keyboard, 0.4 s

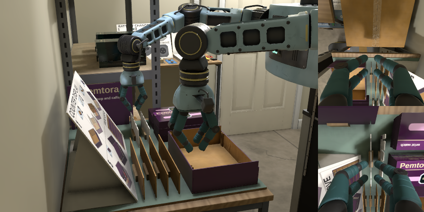R -102 393 1119, 0 100 0, 97 0 23, 13, tips 19 -15 131, 19 15 131, -19 15 131, -19 -15 131. L 70 314 645, 0 100 0, -98 0 -22, 13, tips 19 14 131, 19 -15 131, -19 -15 131, -19 14 131. Base. Camera 525, -1 34 94, 100 2 0

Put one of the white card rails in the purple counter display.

R> a1 f39 L> x1
